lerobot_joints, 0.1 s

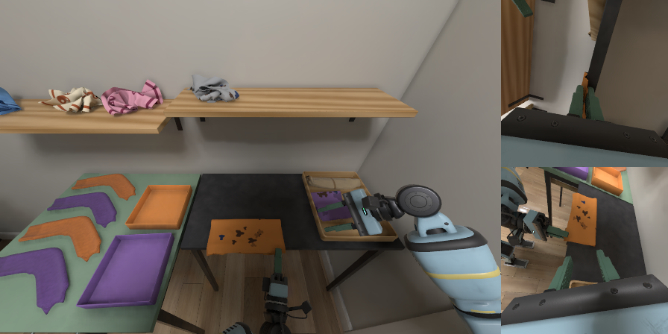R joints 36 36 -4 114 82 -89 -87, 446 -224 148, 16 73 -67, 85 24 47, 45. L joints 31 -4 -73 67 -100 -67 22, 408 -94 -4, 98 -14 14, 14 -1 -99, 7. Torso joints 438. Base. Head 0 42. Camera 180 0 596, 74 0 -67, 0 -100 0
{"right_j1.pos": 35.7, "right_j2.pos": 36.4, "right_j3.pos": -3.5, "right_j4.pos": 114.0, "right_j5.pos": 81.9, "right_j6.pos": -89.2, "right_j7.pos": -86.8, "right_grip.pos": 41, "left_j1.pos": 30.9, "left_j2.pos": -3.6, "left_j3.pos": -73.1, "left_j4.pos": 66.9, "left_j5.pos": -99.9, "left_j6.pos": -67.1, "left_j7.pos": 22.1, "left_grip.pos": 7, "t1.pos": 438.2, "forward.pos": 0.0, "left.pos": 0.0, "turn_left.pos": 0.0, "pan.pos": 0.0, "tilt.pos": 42.0}

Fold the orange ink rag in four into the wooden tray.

{"right_j1.pos": 35.7, "right_j2.pos": 36.3, "right_j3.pos": -3.6, "right_j4.pos": 113.9, "right_j5.pos": 81.9, "right_j6.pos": -89.2, "right_j7.pos": -86.8, "right_grip.pos": 41, "left_j1.pos": 31.0, "left_j2.pos": -3.7, "left_j3.pos": -73.1, "left_j4.pos": 66.6, "left_j5.pos": -100.0, "left_j6.pos": -67.2, "left_j7.pos": 22.3, "left_grip.pos": 4, "t1.pos": 438.2, "forward.pos": 0.0, "left.pos": -0.2, "turn_left.pos": 0.0, "pan.pos": 0.0, "tilt.pos": 42.0}
